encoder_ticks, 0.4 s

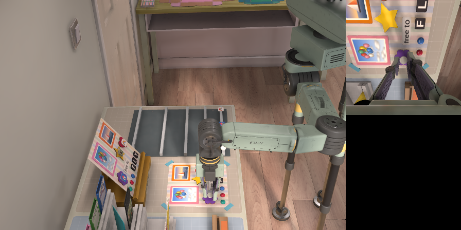R joints -76 95 82 95 84 97 92, 697 250 30, 0 0 -100, -93 37 0, 17. Torso joints 558. Base. Camera 1050 1100 1031, -22 -77 -60, -95 32 -6
1188,3129,2986,3124,3005,3153,3095,17,558,0,0,2048

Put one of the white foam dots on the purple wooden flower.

1187,3120,2997,3129,3017,3141,3093,14,558,0,0,2048
